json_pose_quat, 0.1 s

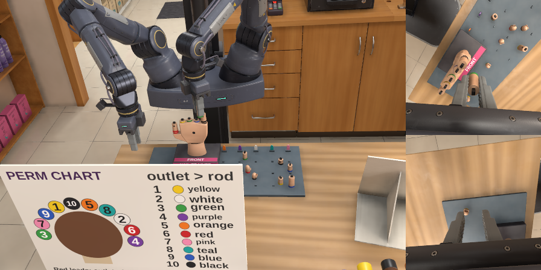R 484 -228 943, 0 0 -100, -99 13 0, 29. L 442 -14 1024, 0 1 -100, 91 41 0, 15. Camera 1580 64 1737, -81 -5 -58, 0 100 -9
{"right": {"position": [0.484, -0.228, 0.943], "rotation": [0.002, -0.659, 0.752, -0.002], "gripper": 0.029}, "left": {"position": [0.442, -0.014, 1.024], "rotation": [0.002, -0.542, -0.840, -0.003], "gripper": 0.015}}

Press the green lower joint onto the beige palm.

{"left": {"position": [0.419, -0.041, 1.037], "rotation": [0.002, -0.695, -0.719, -0.003], "gripper": 0.000}}
